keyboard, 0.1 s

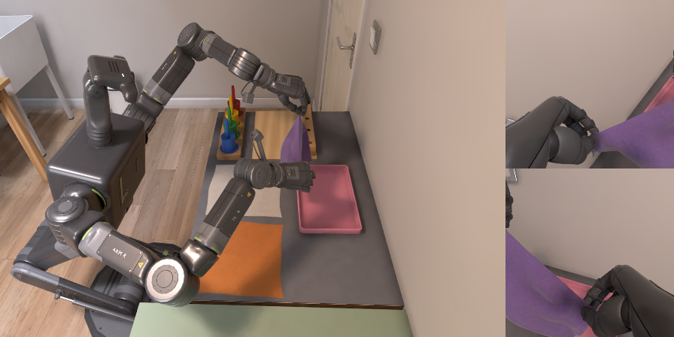R 106 705 748, 13 81 58, 99 -16 0, 0, tips 16 43 122, 19 58 125, 4 57 124, -12 53 122, -28 55 110. L 117 590 913, 31 92 23, -93 26 25, 0, tips 17 -48 122, 23 -59 126, 4 -49 123, -10 -43 56, -22 -41 51. Base. Camera 891, -2 67 74, 100 4 0

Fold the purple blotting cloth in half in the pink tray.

R> d2 f4 w5 i3 L> d1 r4 s3 i1 q1 l1
